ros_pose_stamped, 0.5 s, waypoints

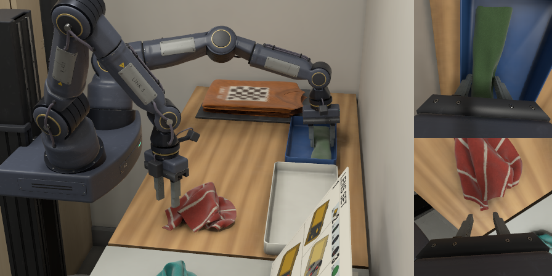R 339 -253 83, 0 0 -100, 83 -56 1, 45. L 709 274 20, 9 0 -100, -100 -3 -9, 50. Base. Camera 703 -1640 893, -17 90 -41, 98 18 -1
right_pose: {position: {x: 0.3394, y: -0.2533, z: 0.0827}, orientation: {x: 0.883, y: 0.470, z: 0.001, w: 0.003}}
right_gripper: {position: 0.0450}
left_pose: {position: {x: 0.7086, y: 0.2742, z: 0.0197}, orientation: {x: -0.717, y: 0.696, z: -0.031, w: 0.033}}
left_gripper: {position: 0.0500}
base: {forward: 0.0000, left: 0.0000, turn_left: 0.000}

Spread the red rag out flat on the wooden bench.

right_pose: {position: {x: 0.3394, y: -0.2533, z: 0.0828}, orientation: {x: 0.882, y: 0.471, z: 0.001, w: 0.003}}
right_gripper: {position: 0.0449}
left_pose: {position: {x: 0.7056, y: 0.2706, z: 0.0882}, orientation: {x: -0.717, y: 0.696, z: -0.031, w: 0.032}}
left_gripper: {position: 0.0532}
base: {forward: -0.0001, left: 0.0000, turn_left: 0.000}
